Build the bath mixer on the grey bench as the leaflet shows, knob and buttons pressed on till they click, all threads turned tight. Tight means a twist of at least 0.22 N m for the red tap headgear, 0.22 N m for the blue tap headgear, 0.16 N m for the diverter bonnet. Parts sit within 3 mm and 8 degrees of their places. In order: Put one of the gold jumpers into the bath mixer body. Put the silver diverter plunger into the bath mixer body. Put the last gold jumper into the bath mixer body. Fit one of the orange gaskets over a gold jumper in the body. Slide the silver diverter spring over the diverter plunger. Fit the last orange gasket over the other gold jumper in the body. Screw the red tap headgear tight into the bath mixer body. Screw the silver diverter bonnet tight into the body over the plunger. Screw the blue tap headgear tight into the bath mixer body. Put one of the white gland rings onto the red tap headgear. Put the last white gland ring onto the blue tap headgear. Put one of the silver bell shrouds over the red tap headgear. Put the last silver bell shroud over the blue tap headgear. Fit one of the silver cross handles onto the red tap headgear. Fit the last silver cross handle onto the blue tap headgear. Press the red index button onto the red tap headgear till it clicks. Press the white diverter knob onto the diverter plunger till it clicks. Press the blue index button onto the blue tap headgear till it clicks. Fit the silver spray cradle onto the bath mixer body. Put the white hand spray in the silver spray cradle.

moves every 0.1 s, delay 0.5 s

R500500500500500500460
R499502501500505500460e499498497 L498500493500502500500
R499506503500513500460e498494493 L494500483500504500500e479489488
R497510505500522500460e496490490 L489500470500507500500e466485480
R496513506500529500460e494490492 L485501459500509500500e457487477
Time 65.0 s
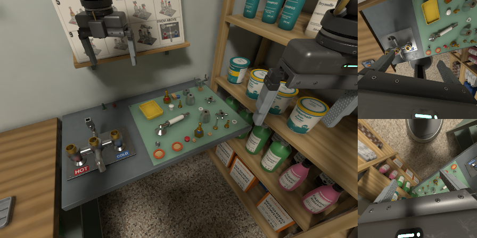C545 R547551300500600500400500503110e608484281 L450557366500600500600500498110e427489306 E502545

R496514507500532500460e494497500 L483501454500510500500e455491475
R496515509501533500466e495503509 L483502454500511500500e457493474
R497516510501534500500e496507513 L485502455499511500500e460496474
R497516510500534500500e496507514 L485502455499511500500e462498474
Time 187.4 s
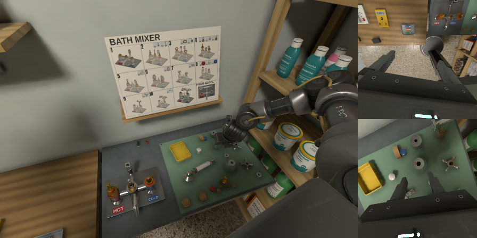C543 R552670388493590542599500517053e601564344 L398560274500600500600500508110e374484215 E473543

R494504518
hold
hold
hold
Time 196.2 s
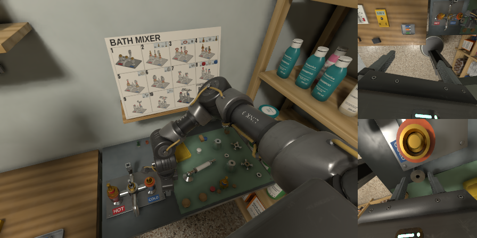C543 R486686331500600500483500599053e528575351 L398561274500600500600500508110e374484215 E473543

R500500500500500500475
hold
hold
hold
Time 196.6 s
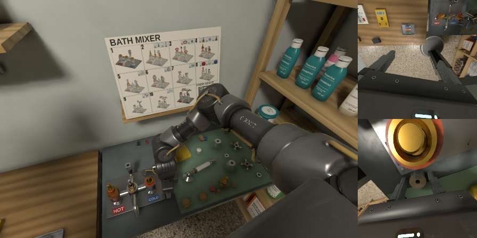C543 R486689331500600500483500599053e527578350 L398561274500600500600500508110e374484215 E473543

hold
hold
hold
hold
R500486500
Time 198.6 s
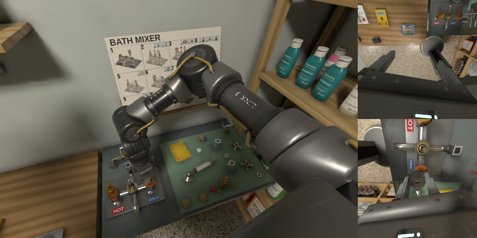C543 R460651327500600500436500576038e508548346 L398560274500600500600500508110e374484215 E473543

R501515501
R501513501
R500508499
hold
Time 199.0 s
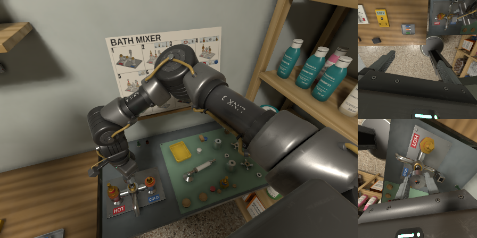C543 R449651326500600500419500558038e499548340 L398561274500600500600500508110e375484216 E473543

hold
hold
hold
hold
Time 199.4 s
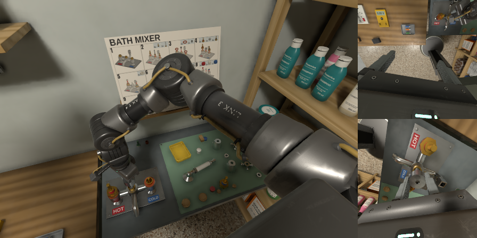C544 R449657325500600500419500558038e498552339 L398560274500600500600500508110e374484215 E473543

hold
hold
R500501500
R501503501
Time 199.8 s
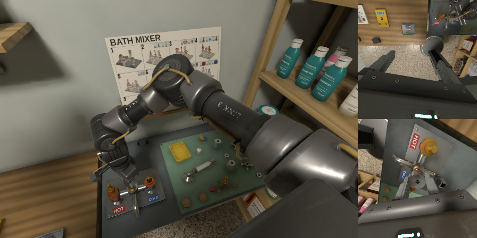C543 R449657325500600500419500558038e498552339 L398560274500600500600500508110e374484215 E473543

R501505501
R500505500
R500505499
R500505500
R500506500
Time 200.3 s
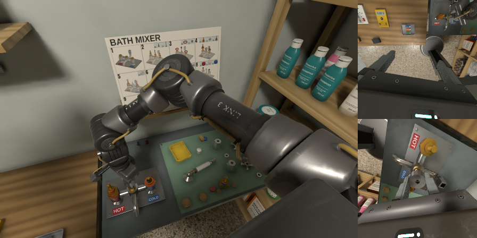C543 R449657326500600500419500558038e498552339 L398561274500600500600500508110e375484215 E473543

R500505500
R501505500
R501505500
R500505500
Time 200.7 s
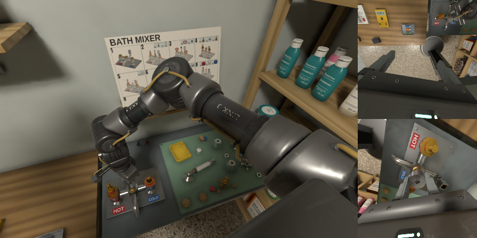C543 R449660326500600500419500558038e497554339 L398561274500600500600500508110e374484215 E473543

R500505500
R500505499
R500505499
R500505500
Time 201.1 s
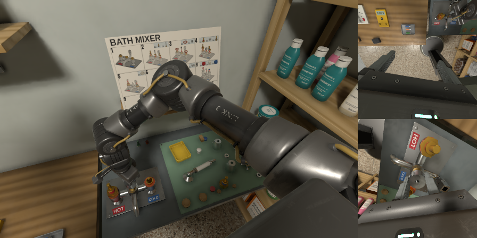C543 R449662326500600500419500558038e497556339 L398560274500600500600500508110e374484215 E473543

R500505500
R500505500
R500505500
R500505500
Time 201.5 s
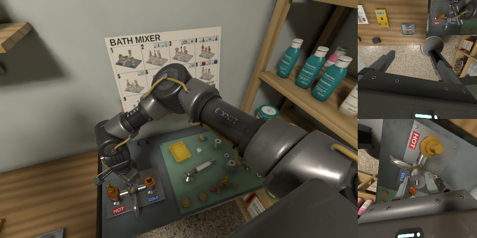C543 R449664325500600500419500558038e497558338 L398561274500600500600500508110e374484215 E473543

R500505500
R501499500
R500498500
hold
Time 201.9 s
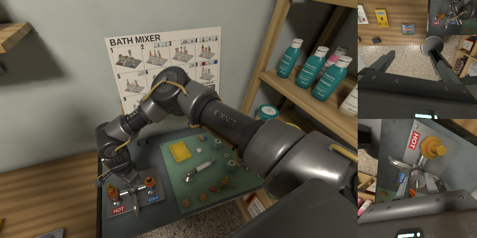C543 R449667326500600500419500558038e496560338 L398560274500600500600500508110e374484215 E473543

hold
hold
hold
R500499500500508500500
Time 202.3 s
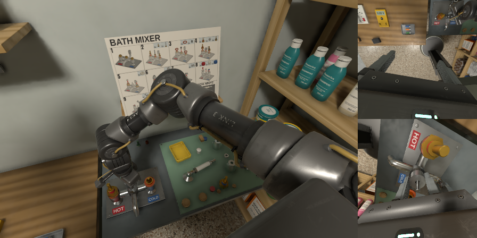C543 R449667326500600500419500558038e496560338 L398561274500600500600500508110e374484215 E473543

R500500500500518500500
R500501500500533500500
R500500500500546500500
R500501500500552500500
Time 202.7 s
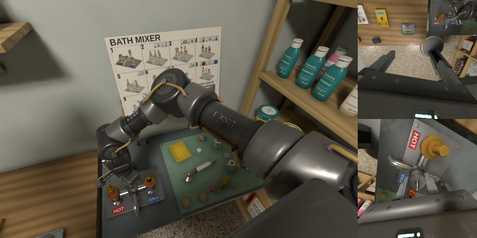C543 R449667325500600500419500558038e496560338 L398560274500600500600500508110e374484215 E473543

R500500500501553500500
R500500500501554500500
R500500499500554500500
R500500499500553500500
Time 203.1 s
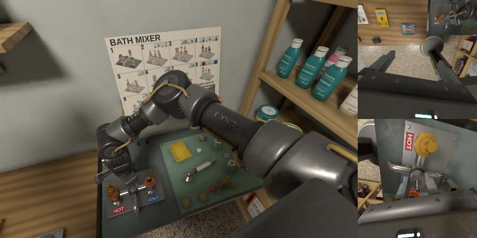C543 R449667326500600500453500588038e498564338 L398561274500600500600500508110e375484215 E473543

R500500499501553500500
R500500498501553500500e500504499
R500500498500553500500
R500500498500553500500e500500500
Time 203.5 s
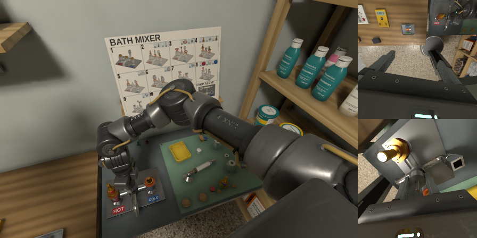C544 R449667326500600500531500595038e501571339 L398560274500600500600500508110e374484215 E473543

R500500498500554500500e499499500
R499500498500554500500e498499499
R499500498500554500500e499502499
R499500498500553500500e499501499
